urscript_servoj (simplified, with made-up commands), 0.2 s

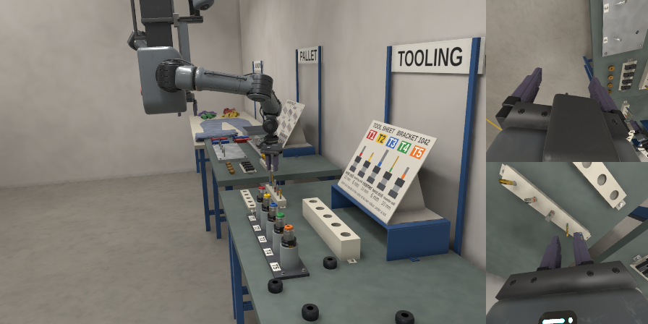R joints 81 14 -110 84 -68 -6 112, 466 -52 953, 0 0 -100, -75 66 0, 27. L joints 45 142 -75 131 -56 16 154, 100 581 1164, 0 0 -100, 91 -41 0, 94. Torso joints 569. Base. Camera 59 -1796 1446, 15 96 -25, 98 -16 -5
right: servoj([1.4180, 0.2362, -1.9123, 1.4719, -1.1798, -0.1117, 1.9601])
right: rq_move(183)
left: servoj([0.7864, 2.4837, -1.3103, 2.2794, -0.9705, 0.2717, 2.6802])
left: rq_move(0)
set_torso([0.569])
set_base([0.000, 0.000, 0.0000])

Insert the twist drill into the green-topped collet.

right: servoj([1.3960, 0.2278, -1.9207, 1.4478, -1.1627, -0.1227, 1.9463])
set_base([0.000, 0.000, -0.0001])
